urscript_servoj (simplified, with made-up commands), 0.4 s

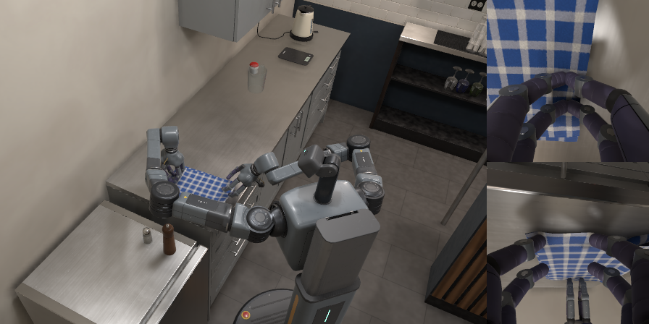R joints 82 31 -98 127 48 -58 -38, 518 181 947, 35 51 -78, -82 57 0, 56, tips 22 -38 176, 22 38 176, -22 38 176, -22 -38 176. L joints 103 63 -110 75 -82 83 62, 661 425 933, 0 0 -100, 62 78 0, 0, tips 22 3 176, 22 -9 177, -22 -6 177, -22 6 177. Torso joints 607. Camera -801 678 2449, 67 -28 -69, -33 -94 7
right: servoj([1.4323, 0.5367, -1.7080, 2.2108, 0.8382, -1.0068, -0.6641])
right: rq_move(161)
right: set_thumb([0.022, -0.038, 0.176])
right: set_index([0.022, 0.038, 0.176])
right: set_middle([-0.022, 0.038, 0.176])
right: set_ring([-0.022, -0.038, 0.176])
left: servoj([1.7911, 1.1045, -1.9260, 1.3072, -1.4332, 1.4439, 1.0756])
left: rq_move(255)
left: set_thumb([0.022, 0.003, 0.176])
left: set_index([0.022, -0.009, 0.177])
left: set_middle([-0.022, -0.006, 0.177])
left: set_ring([-0.022, 0.006, 0.177])
set_torso([0.607])

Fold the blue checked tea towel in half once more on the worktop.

right: set_middle([-0.022, 0.037, 0.176])
right: set_ring([-0.022, -0.037, 0.176])
left: servoj([1.7939, 1.1037, -1.9242, 1.3102, -1.4338, 1.4478, 1.0792])
left: set_thumb([0.022, -0.026, 0.158])
left: set_index([0.022, 0.034, 0.148])
left: set_middle([-0.022, 0.038, 0.146])
left: set_ring([-0.022, -0.038, 0.147])
